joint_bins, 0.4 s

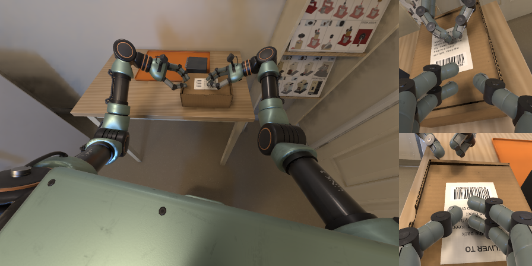R joints 57 -11 48 56 -96 7, 639 75 105, -8 88 -47, 98 16 12, 5, tips 0 -12 145, 12 10 146, -12 10 146. L joints 36 23 91 77 -97 14, 596 184 122, 25 -80 -54, -93 -4 -37, 15, tips 0 17 145, 12 -15 147, -12 -15 146. Torso joints 531. Base. Head 12 58. Camera 117 14 498, 52 11 -85, 21 -98 0

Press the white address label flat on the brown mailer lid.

128 128 128 128 128 128 20 128 128 128 128 128 128 128 128 128 115 132 120 147 143 144 31 128 128 128 128 128 128 128 128 128 128 128 128 128 128 128
